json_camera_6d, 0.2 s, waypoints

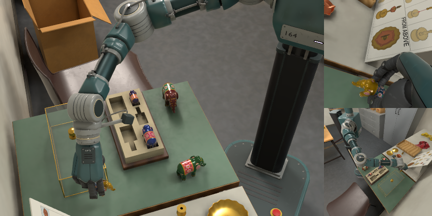R -167 206 1149, 0 66 75, 5 75 -66, 21, tips 15 28 124, 24 63 126, 6 65 125, -10 41 57, -22 41 52. Base. Camera 1079, 0 -67 -74
{"arm": {"position": [-0.167, 0.206, 1.149], "rotation": [0.999, -0.035, 0.034, 0.048, 0.748, -0.662], "gripper": 0.021, "thumb": [0.015, 0.028, 0.124], "index": [0.024, 0.063, 0.126], "middle": [0.006, 0.065, 0.125], "ring": [-0.010, 0.041, 0.057], "little": [-0.022, 0.041, 0.052]}, "base": [0.000, 0.000, 0.000]}

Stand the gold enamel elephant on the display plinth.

{"arm": {"position": [-0.160, 0.169, 1.140], "rotation": [0.983, -0.139, 0.121, 0.184, 0.736, -0.651], "gripper": 0.006, "thumb": [0.016, 0.040, 0.121], "index": [0.023, 0.057, 0.124], "middle": [0.006, 0.059, 0.123], "ring": [-0.010, 0.042, 0.056], "little": [-0.021, 0.041, 0.051]}, "base": [0.000, 0.000, 0.000]}
